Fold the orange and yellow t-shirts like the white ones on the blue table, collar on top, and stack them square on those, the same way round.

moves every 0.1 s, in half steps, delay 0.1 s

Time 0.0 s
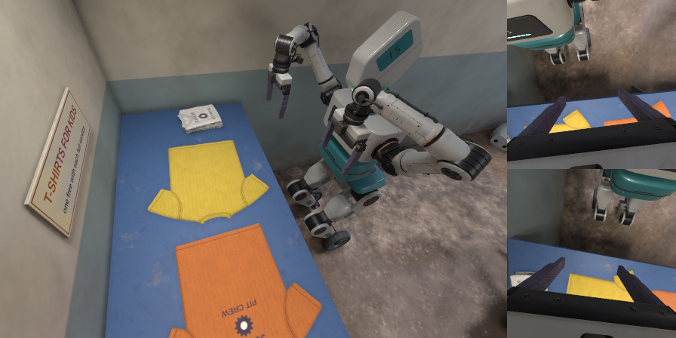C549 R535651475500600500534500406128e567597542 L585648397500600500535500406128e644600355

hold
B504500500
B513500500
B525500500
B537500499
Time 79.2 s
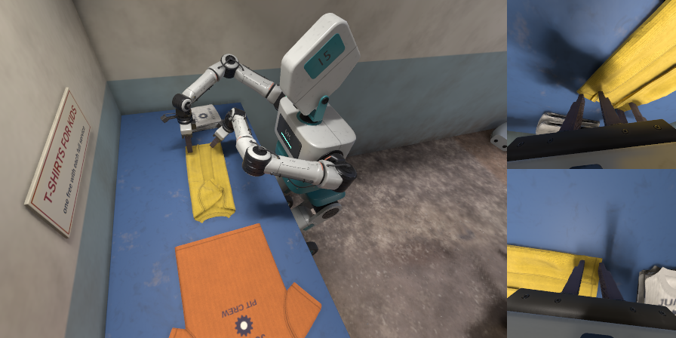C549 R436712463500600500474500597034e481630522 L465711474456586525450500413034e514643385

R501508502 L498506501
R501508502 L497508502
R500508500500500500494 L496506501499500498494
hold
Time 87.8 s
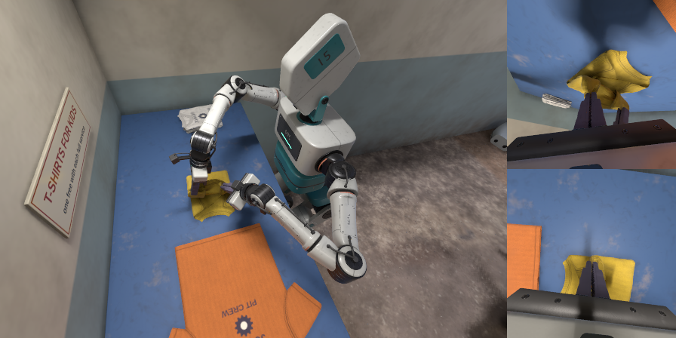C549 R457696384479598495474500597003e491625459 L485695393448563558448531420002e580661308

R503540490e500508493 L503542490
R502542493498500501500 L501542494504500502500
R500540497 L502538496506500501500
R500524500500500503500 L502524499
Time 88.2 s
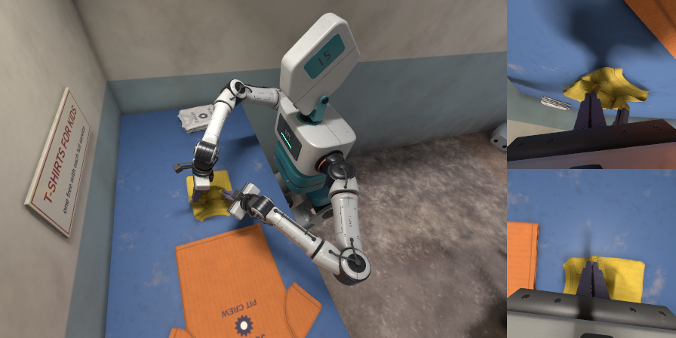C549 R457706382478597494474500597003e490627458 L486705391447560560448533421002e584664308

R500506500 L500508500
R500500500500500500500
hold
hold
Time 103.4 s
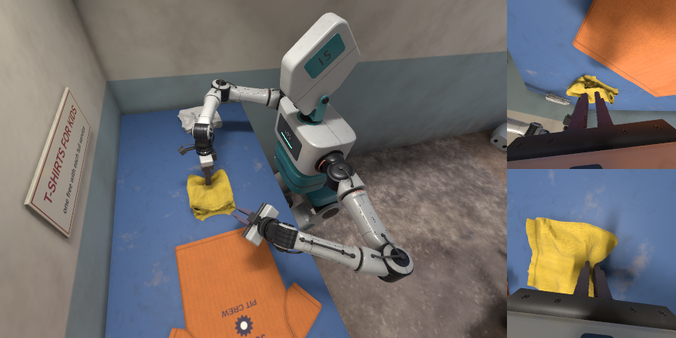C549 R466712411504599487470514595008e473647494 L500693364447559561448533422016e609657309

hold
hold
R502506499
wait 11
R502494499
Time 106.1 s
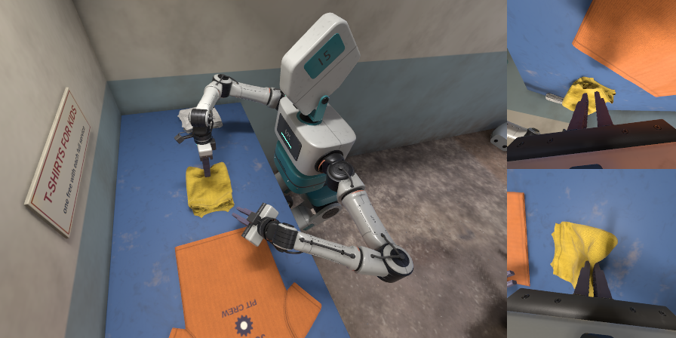C549 R467692409504599487470513595008e475637490 L500693364447559561448533422016e609657309

R500454497502500499500
R500454497503500500500
R502452496504500502500
R503452498504500502500
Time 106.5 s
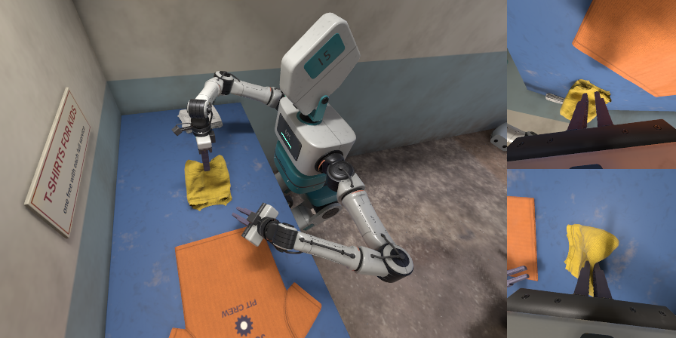C549 R467682408504599489470512595008e477631487 L500693364447559561448533422016e609657309

R502452499504500502500
R500452497504500502500
R502454499504500499500
R502456499504500499500
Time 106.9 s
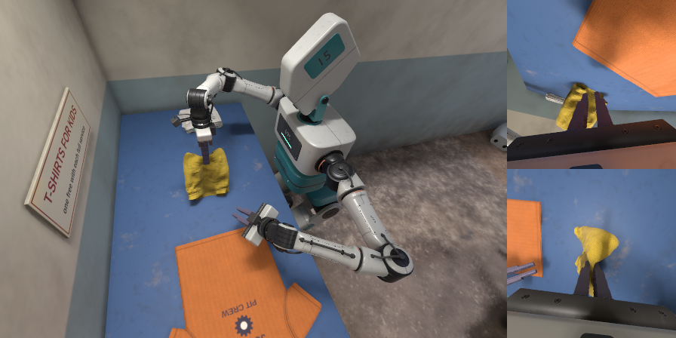C549 R467672408503600491470509595008e479627484 L500693364447559561448533422016e609657309

R502458499504500502500
R502460503504498502500e519468489
R501462509504496502500e521462495
R499464513504494502500e522462499
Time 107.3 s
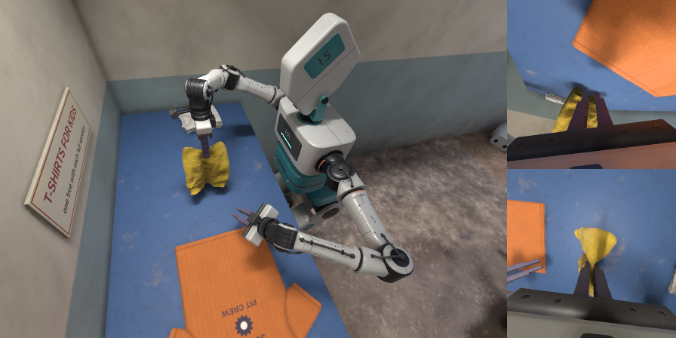C549 R468662408502600495469506595008e484619480 L500693364447559561448533422016e609657309

R501466514504494502500e522464499
R502468516504496502500e521468502
R500470517503496500500e520472503
R500474517503496500500e515478504
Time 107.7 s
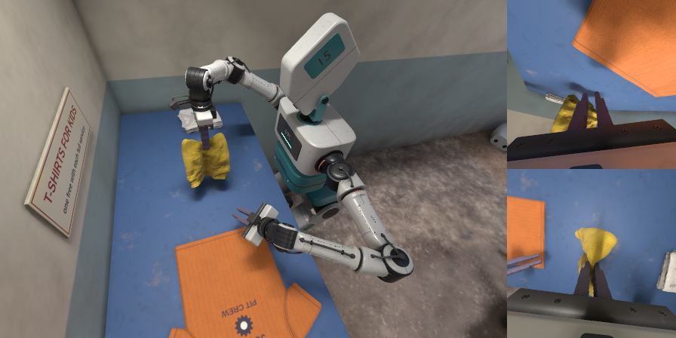C549 R468654411501600498466502594008e489612480 L500693364447559561448533422016e609657309

R500476517503496500500e514480505
R502478516503496500500e514480505
R501482514503498500500e512484503
R500490507
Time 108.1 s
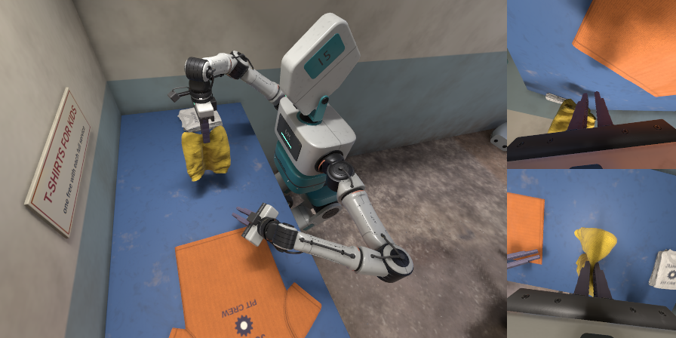C549 R468649415501600500463501593008e492608482 L500693364447559561448533422016e609657309

R500496503501500502500
R500500500
hold
hold
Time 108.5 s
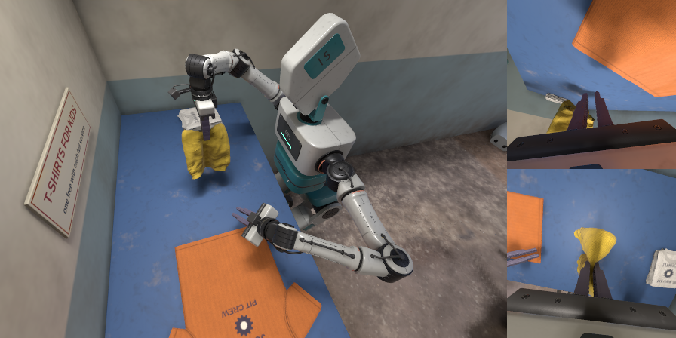C549 R468648416500600500463500593008e492607482 L500693364447559561448533422016e609657309

hold
hold
hold
hold
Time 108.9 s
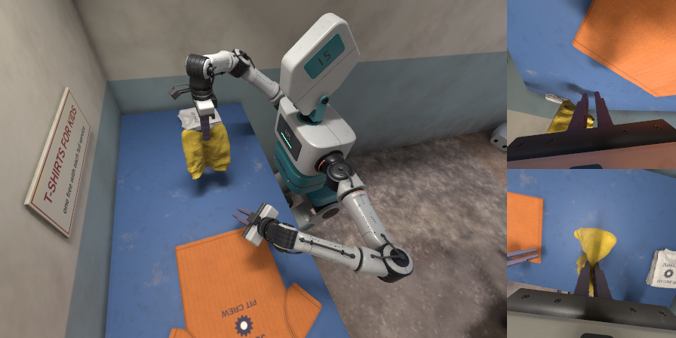C549 R468648416500600500463500593008e492608482 L500693364447559561448533422016e609657309

hold
hold
hold
hold
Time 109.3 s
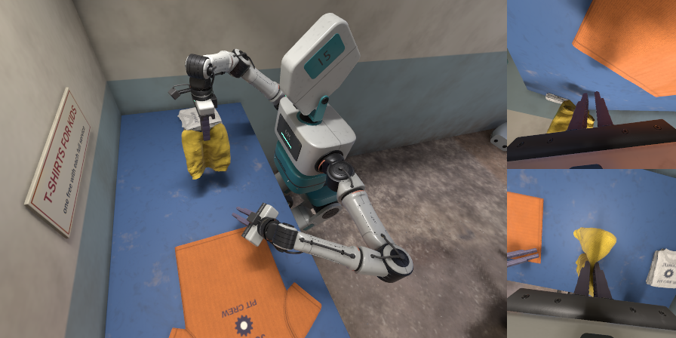C549 R468648416500600500463500593008e492608482 L500693364447559561448533422016e609657309

hold
hold
hold
hold
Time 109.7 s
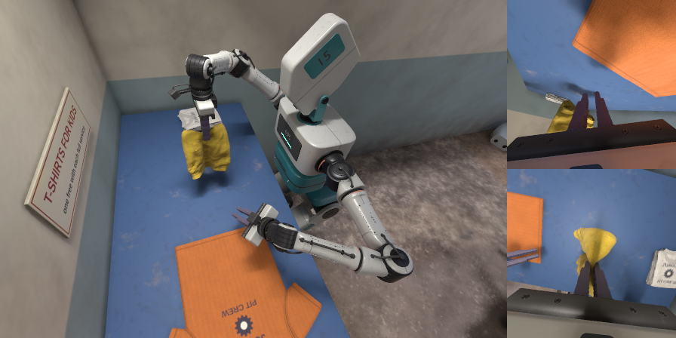C549 R468648416500600500463500593008e492608482 L500693364447559561448533422016e609657309

hold
hold
hold
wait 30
R495498506500496500500
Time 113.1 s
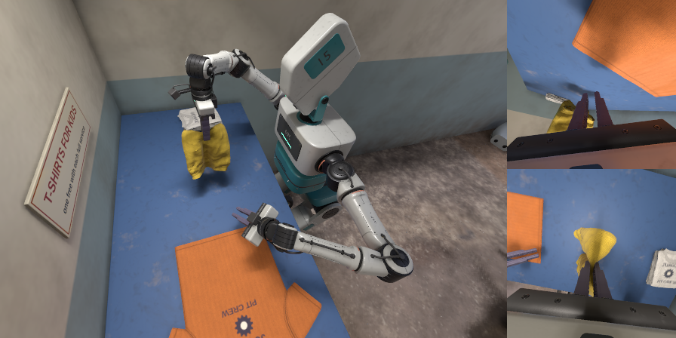C549 R468648416500600500463500593008e492608482 L500693364447559561448533422016e609657309

R491498514501492502500
R487498519500490503500
R487496519500488503500
R484496519500488503500
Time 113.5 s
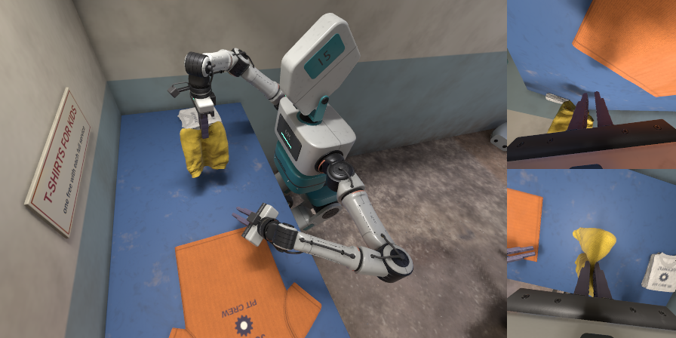C549 R466648419499600500457500591008e491608484 L500693364447559561448533422016e609657309

R483496520501486504500e503492518
R482496523501486504500e508486521
R483496525501486504500e504490522
R482496526500486503500
